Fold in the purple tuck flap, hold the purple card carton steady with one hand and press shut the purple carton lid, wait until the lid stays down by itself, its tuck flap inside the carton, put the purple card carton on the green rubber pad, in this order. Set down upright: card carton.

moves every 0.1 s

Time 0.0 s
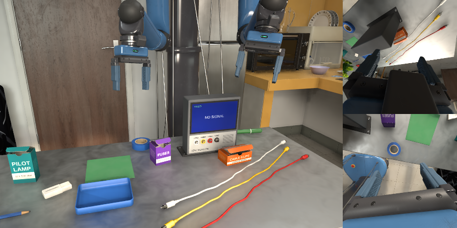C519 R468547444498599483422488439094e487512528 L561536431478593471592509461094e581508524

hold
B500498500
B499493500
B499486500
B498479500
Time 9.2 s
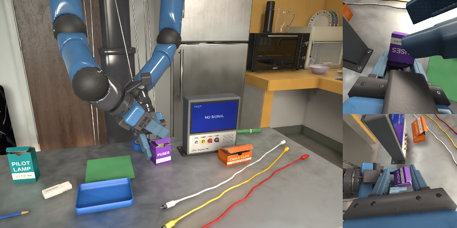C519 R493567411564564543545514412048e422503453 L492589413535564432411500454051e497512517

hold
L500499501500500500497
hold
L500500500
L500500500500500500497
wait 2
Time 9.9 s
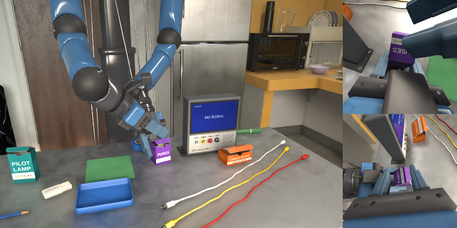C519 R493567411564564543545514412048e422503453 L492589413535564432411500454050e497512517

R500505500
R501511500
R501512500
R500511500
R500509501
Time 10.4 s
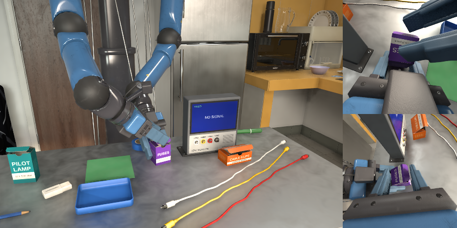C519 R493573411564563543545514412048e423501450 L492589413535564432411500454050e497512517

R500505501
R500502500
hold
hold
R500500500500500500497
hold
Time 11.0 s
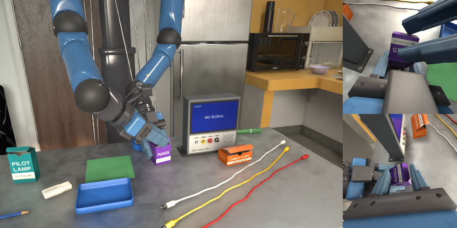C519 R493574411564563543546514412048e424501449 L492589413535564432411500454050e497512517

hold
hold
R500499500500500500497
hold
R500500500500500500497
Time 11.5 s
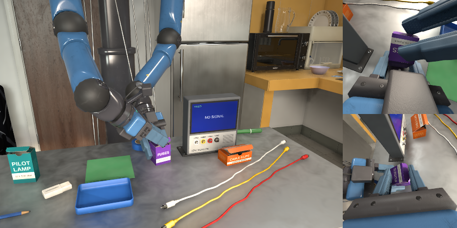C519 R493574411564563543546514412039e424501449 L492589413535564432411500454050e497512517

hold
R500499500500500500497
hold
R499500501500500500497
hold
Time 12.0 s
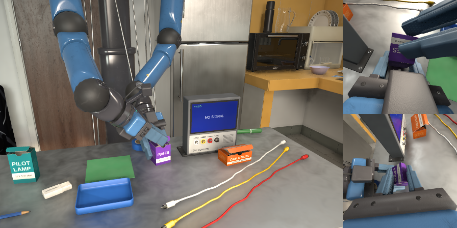C519 R493574411564563543546514412033e424501449 L492589413535564432411500454050e497512517

R500500500500500500497
hold
R500500500500500500497
hold
hold
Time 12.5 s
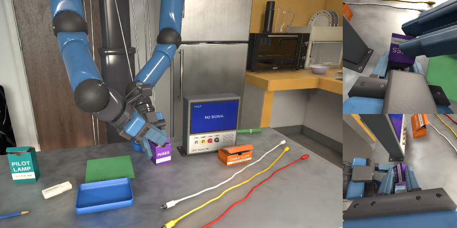C519 R493574411564563543546514412027e424501449 L492589413535564432411500454050e497512517

hold
hold
R500501500
R500502500
R500502500
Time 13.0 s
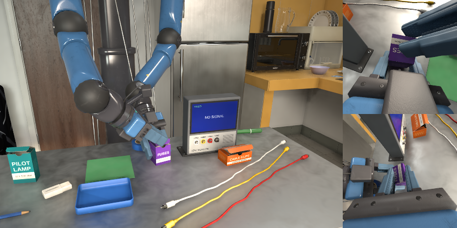C519 R493574411564563543546514412027e424500449 L492589413535564432411500454050e497512517

R500502500
R500503500
R501503499
R501503499
R501504498
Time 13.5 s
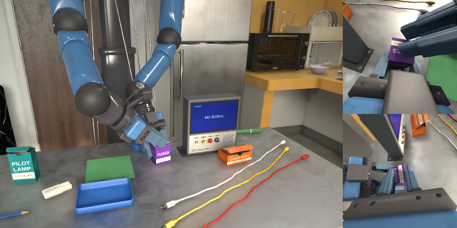C519 R494576410564563543546514412028e425499447 L492589413535564432411500454050e497512517

R501504498
hold
hold
R500498500
R500493500
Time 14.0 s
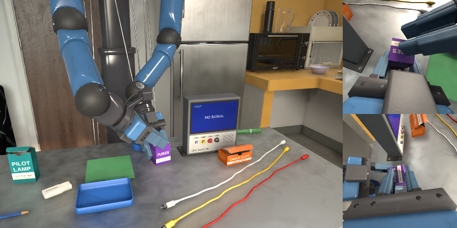C519 R494575410564563543546514412027e425498446 L492589413535564432411500454050e497512517

R500486500 L500500500
R500482500
R498482498
R494483496
R486481491
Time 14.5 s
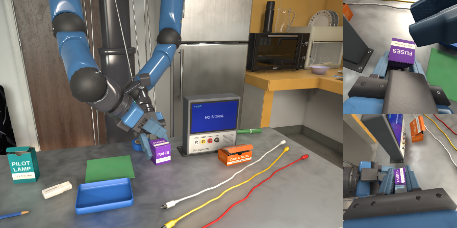C519 R492566408564564543545514412027e422501450 L492589413535564432411500454050e497512517

R480480486
R481485486
R485492490
R492497495
hold
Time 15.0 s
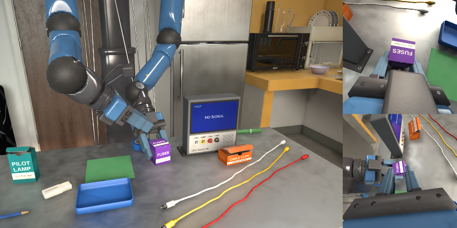C519 R484561403564563543546514412027e419502449 L492589413535564432411500454050e497512517

hold
hold
hold
hold
hold
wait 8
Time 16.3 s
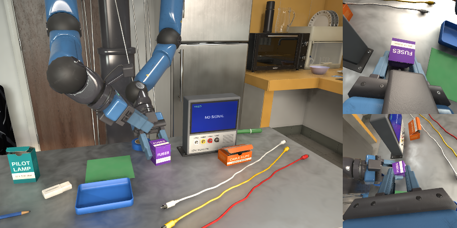C519 R484561403564563543546514412027e419502449 L492589413535564432411500454050e497512517

L498494500
L496487499
L490481497500502500500
L481478493500504500500
L468484489500507500500
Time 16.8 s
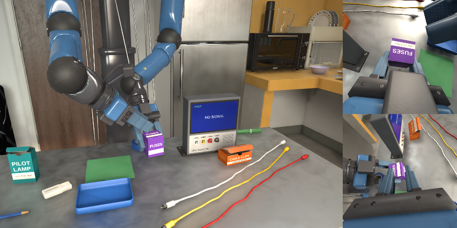C519 R484561403564563543546514412027e419502449 L485580411532564431409500458050e498512519

L456494484500510500500
L451499483500512500500
L452501483500512500500
L460507486500510500500
R500499501 L468512490500507500500
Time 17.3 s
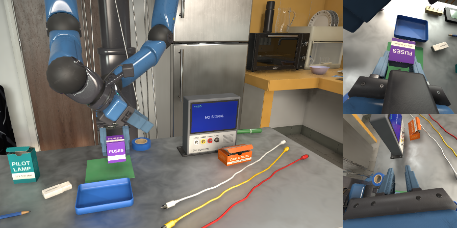C519 R484561403564563543546514412027e419502449 L461582402519564425403501476050e489509508

L481516495500504501500
L492517498
L498513500
L499506500
L500502500
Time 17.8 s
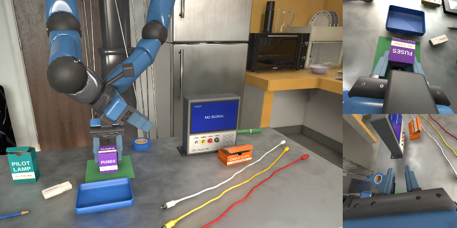C519 R484561403564563543546514412027e419502449 L457588401516564425402500479050e484506501

hold
hold
L500500500500500500524
hold
hold
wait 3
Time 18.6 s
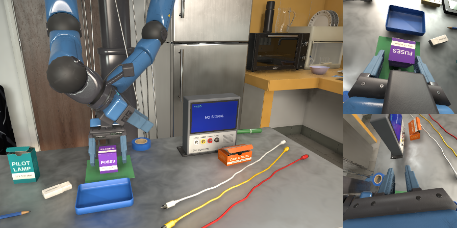C519 R484561403564563543546514412027e419502449 L457588401516564425402500479074e484506501

L500497503
L499493508
L497488514
L497489513
L499494506
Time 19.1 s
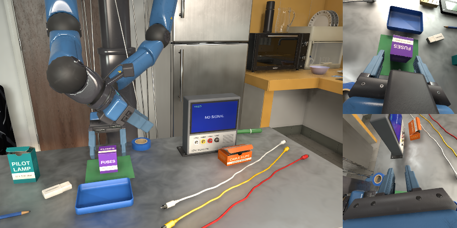C519 R484561403564563543546514412027e419502449 L457584406516564425402500479074e487508507

hold
hold
hold
hold
R499495498 L500492501
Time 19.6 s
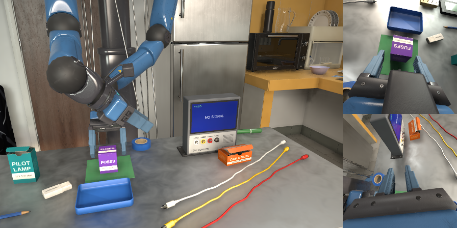C519 R484561403564563543546514412027e419502449 L457584406516564425402500479074e487508508

R498488494 L501484501
R496480489 L504474502
R494475487 L509466504
R493472485 L516464506
R494473485 L520467508
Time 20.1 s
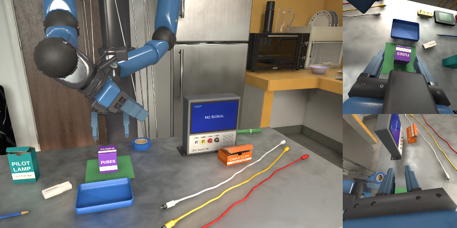C519 R482550397564564543545514412027e418500446 L460569407516564425402500479074e493511516

R495479489 L517475506
R497486493 L512484504
R498493496 L506492502
hold
hold
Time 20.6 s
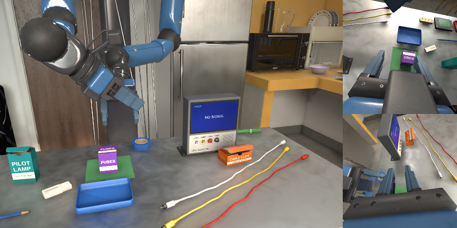C519 R480543393564564543546514412027e418499444 L466562410516564425402500479074e497512521

hold
hold
hold
hold
hold
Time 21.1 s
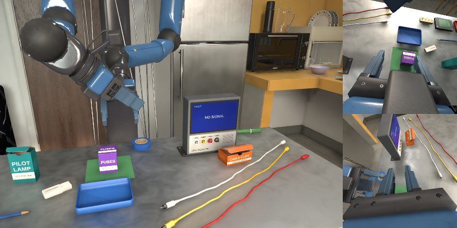C519 R480543393564563543546514412027e418499444 L466562410516564425402500479074e497512521

hold
hold
hold
hold
hold
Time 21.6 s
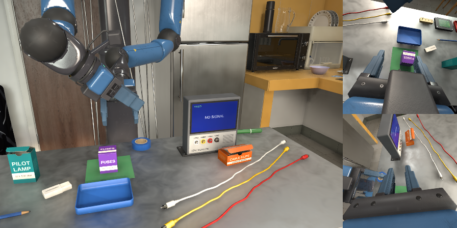C519 R480543393564563543546514412027e418499444 L466562409516564425402500479074e497512521

done
